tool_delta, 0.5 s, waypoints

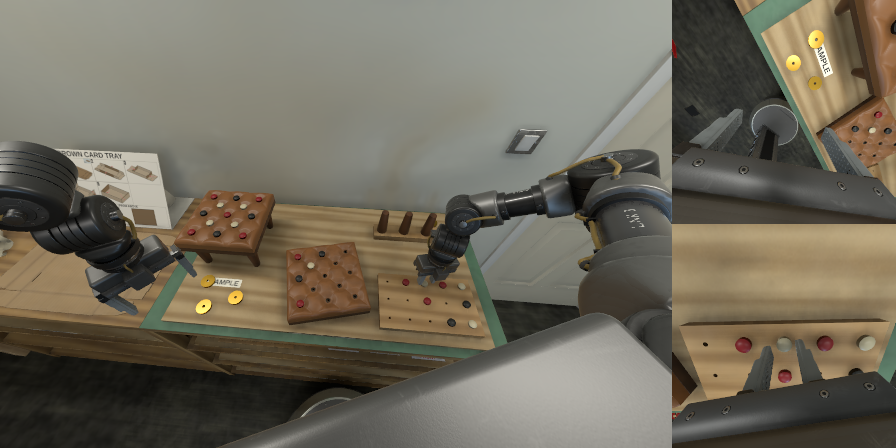R 291 682 361, 0 100 0, 99 0 12, 32. L -367 462 223, 0 100 0, 71 0 70, 110. Base. Head -16 49. Camera 746, 0 75 66, 100 0 0

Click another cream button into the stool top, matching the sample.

R499501514500500500501 L500500500 B500500500
